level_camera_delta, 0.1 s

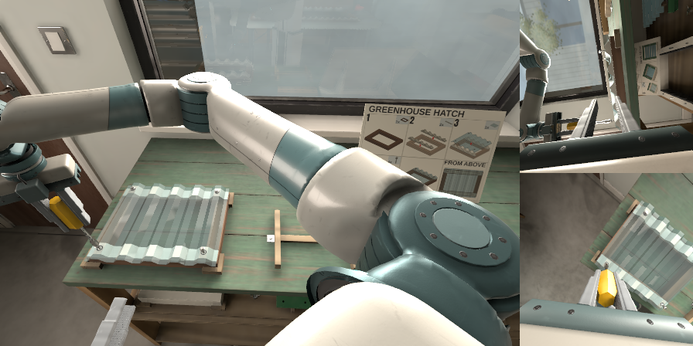R -422 466 319, 0 100 0, 90 0 44, 28. L -293 573 170, 4 -1 100, 0 100 1, 40. Base. Head -45 44. Camera 641, 0 70 72, 100 0 0

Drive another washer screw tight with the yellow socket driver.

R501504500500499500472 L500500500500500500500 B500500500
